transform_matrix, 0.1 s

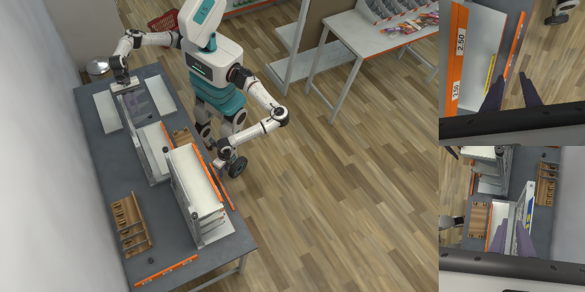R 572 -24 498, 13 32 -94, 92 -40 -1, 20. L 408 421 186, 2 2 -100, -100 -5 -2, 36. Base. Camera 1017 956 1709, -40 -37 -84, -67 74 -1
right matrix: 0.376 0.917 0.131 0.572 0.860 -0.398 0.319 -0.024 0.345 -0.008 -0.939 0.498; gripper: 0.020
left matrix: 0.047 -0.999 0.017 0.408 -0.999 -0.046 0.019 0.421 -0.018 -0.018 -1.000 0.186; gripper: 0.036
base: 0.000 0.000 0.000

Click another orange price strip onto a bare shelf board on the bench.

right matrix: 0.376 0.917 0.130 0.573 0.860 -0.398 0.319 -0.024 0.345 -0.008 -0.939 0.498
left matrix: -0.192 -0.981 0.011 0.409 -0.981 0.192 0.010 0.416 -0.012 -0.009 -1.000 0.132
